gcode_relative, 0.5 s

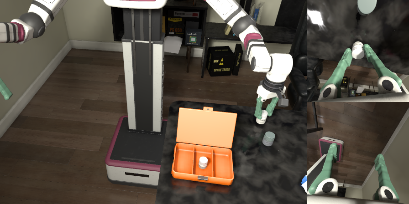R 532 -382 200, 0 0 -100, 0 -100 0, 100. L 333 524 58, -1 0 -100, 50 -87 -1, 30. Camera 1148 225 724, -77 -11 -63, -14 99 0

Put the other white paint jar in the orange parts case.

T2 G91 G1 X80.3 Y-6.6 Z52.3 A-0.1 B-0.3 C-3.4 S1.2
